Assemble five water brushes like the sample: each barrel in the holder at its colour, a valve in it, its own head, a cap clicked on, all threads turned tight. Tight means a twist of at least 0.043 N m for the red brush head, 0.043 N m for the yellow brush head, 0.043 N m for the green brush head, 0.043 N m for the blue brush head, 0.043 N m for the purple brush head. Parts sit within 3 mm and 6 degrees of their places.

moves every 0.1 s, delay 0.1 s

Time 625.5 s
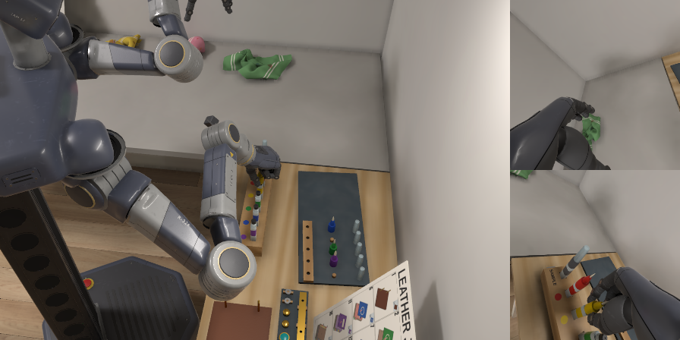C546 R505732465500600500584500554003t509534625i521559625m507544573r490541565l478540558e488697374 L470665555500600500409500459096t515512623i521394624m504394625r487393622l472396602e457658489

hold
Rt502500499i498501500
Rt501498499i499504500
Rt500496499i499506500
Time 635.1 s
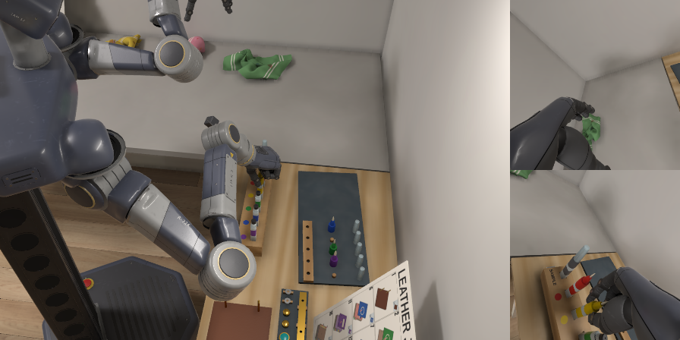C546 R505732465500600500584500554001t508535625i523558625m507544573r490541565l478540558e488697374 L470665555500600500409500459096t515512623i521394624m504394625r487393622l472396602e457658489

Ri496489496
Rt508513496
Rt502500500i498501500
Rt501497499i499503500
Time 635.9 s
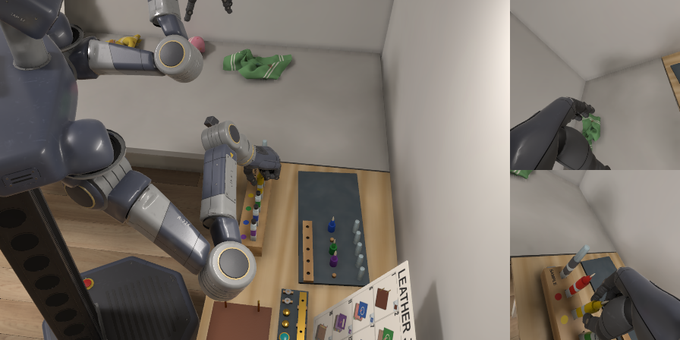C546 R505732465500600500584500554011t517529624i515565625m507544573r490541565l478540558e488697374 L470665555500600500409500459096t515512623i521394624m504394625r487393622l472396602e457658489

Rt486506500i512494500
Rt491508500i508493500
Rt499509500i501491499
Rt507512499i495489497
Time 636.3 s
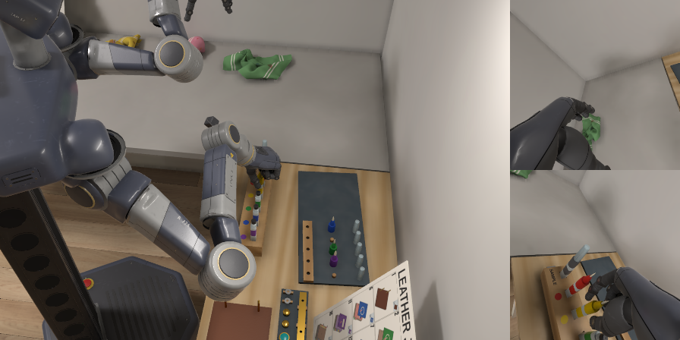C546 R505733465500600500584500554005t502533625i528560626m507544573r490541565l478540558e488697374 L470665555500600500409500459096t515512623i521394624m504394625r487393622l472396602e457658489

Rt510512498i493488496
Rt511507499i496492497
Ri496492497
Rt510507498
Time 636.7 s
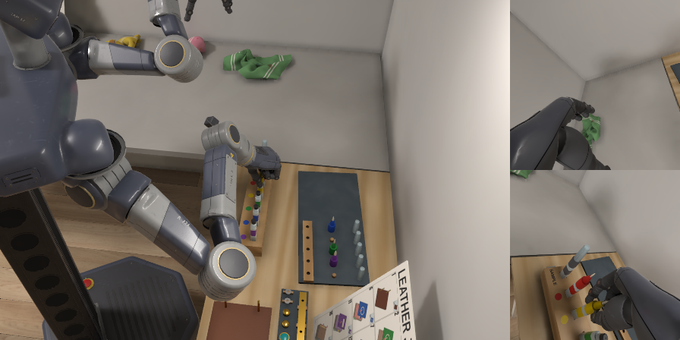C546 R505733465500600500584500554000t505538624i525557625m507544573r490541565l478540558e488697374 L470665555500600500409500459096t515512623i521394624m504394625r487393622l472396602e457658489

Rt510508497i495491496
Rt510509497i495491496
Rt511510496i495490496
Ri496490496
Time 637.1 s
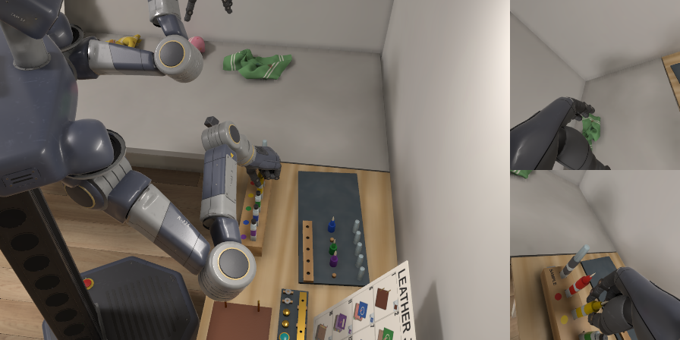C546 R506733465500600500584500554002t509534625i522558625m507544573r490541565l478540558e488697374 L470665555500600500409500459096t515512623i521394624m504394625r487393622l472396602e457658489

Rt509513496
hold
Rt501499500i498502500
Rt500496499i499505500
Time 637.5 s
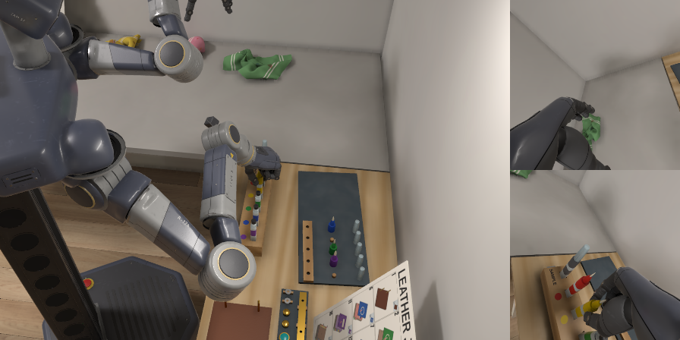C546 R505733465500600500584500554004t517533625i516560625m507544573r490541565l478540558e488697374 L470665555500600500409500459096t515512623i521394624m504394625r487393622l472396602e457658489

Rt499495500i499505500
Rt495497500i503503500
Rt490500500i509500500
Rt487505500i513496500
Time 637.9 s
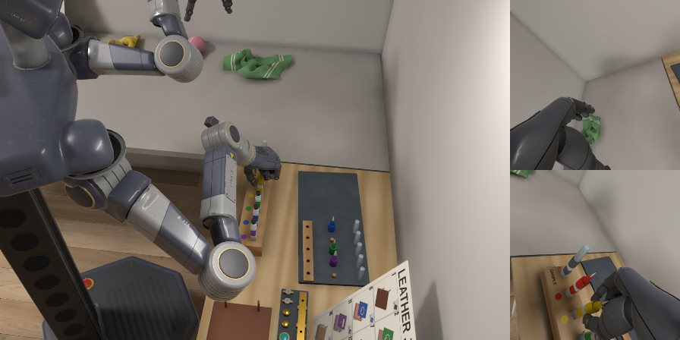C546 R505733465500600500584500554011t515528625i516565625m507544573r490541565l478540558e488697374 L470665555500600500409500459096t515512623i521394624m504394625r487393622l472396602e457658489

Rt488507500i511494500
Rt496508499i504492499
Rt505511499i497490498
Rt510512498i493487496
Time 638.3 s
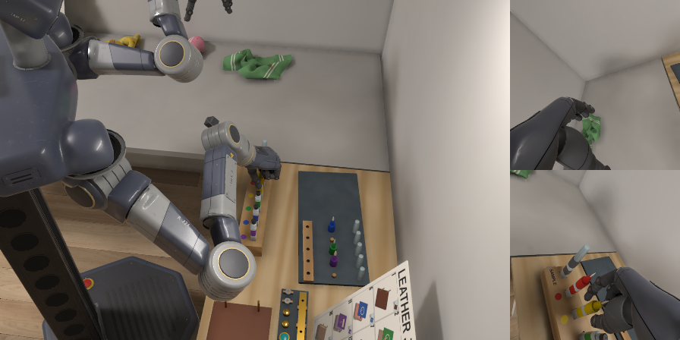C546 R505733465500600500584500554002t501534625i529559625m507544573r490541565l478540558e488697374 L470665555500600500409500459096t515512623i521394624m504394625r487393622l472396602e457658489

Rt511507499i495491497
Ri496492497
Rt510507499i496492497
Rt510508498i495492497
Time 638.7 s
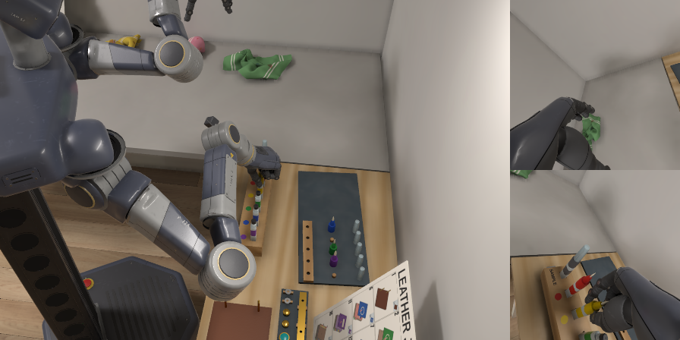C546 R505732465500600500584500554000t506537625i526556625m507544573r490541565l478540558e488697374 L470665555500600500409500459096t515512623i521394624m504394625r487393622l472396602e457658489

Rt511509497i495492496
Rt511510496i495491495
Rt511511496i496490496
Ri497489496
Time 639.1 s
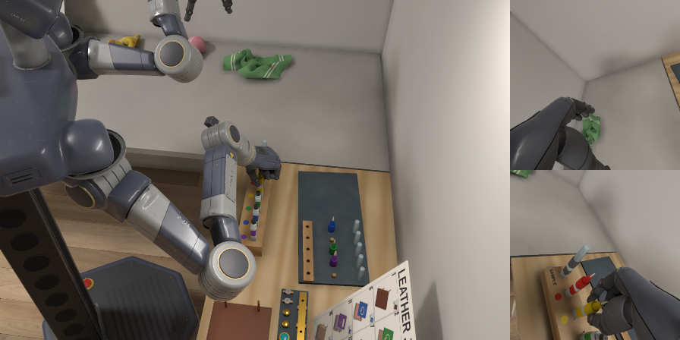C546 R505732465500600500584500554003t510534625i521559625m507544573r490541565l478540558e488697374 L470665555500600500409500459096t515512623i521394624m504394625r487393622l472396602e457658489

hold
Rt502499500i498501500
Rt501496500i499504500
Rt501495500i499505500
